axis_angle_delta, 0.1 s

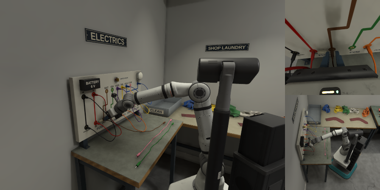R 477 475 133, 62 48 -63, 61 -79 0, 20. Base. Camera -420 597 492, 90 -37 -23, -38 -93 0

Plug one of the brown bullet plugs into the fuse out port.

position: -2.9 -2.9 2.1; rotation: -0.01 0.00 -1.00 3.6; gripper: 2.1
base: 0.0 0.0 0.0
